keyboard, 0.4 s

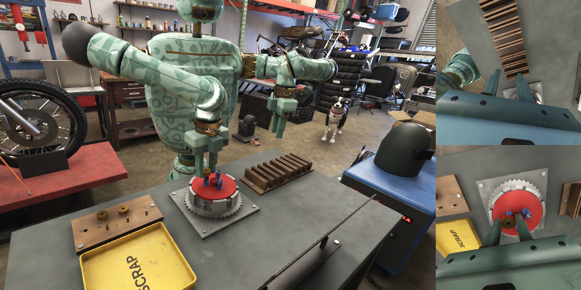R -12 327 513, 1 100 1, 77 -1 64, 31. L 216 263 678, 0 100 1, 10 1 -99, 34. Base. Camera 1304, 3 43 90, 100 -6 0

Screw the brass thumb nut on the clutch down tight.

R> q1 x31
